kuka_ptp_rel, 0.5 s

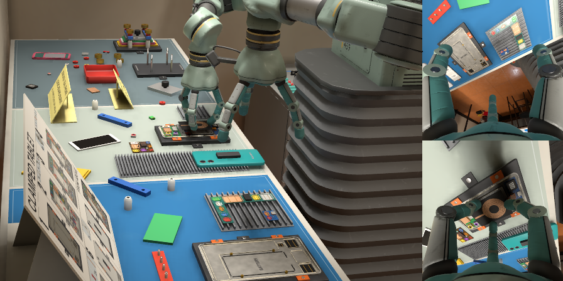R joints 77 48 -91 122 -135 103 102, 409 -209 44, 0 0 -100, -51 86 0, 49, tips 0 -32 147, 28 16 146, -28 18 146. L joints 113 55 -102 121 -110 109 -61, 409 262 221, 0 0 -100, 0 -100 0, 142, tips 0 82 147, 71 -41 147, -71 -41 147. Torso joints 365. Base. Camera 786 1410 696, -23 -89 -39, -97 22 6

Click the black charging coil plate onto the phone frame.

R: PTP_REL {A1 -0.67, A2 -0.12, A3 -0.17, A4 -0.16, A5 -0.52, A6 -0.46, A7 0.26}
R: GRIP(33.9)
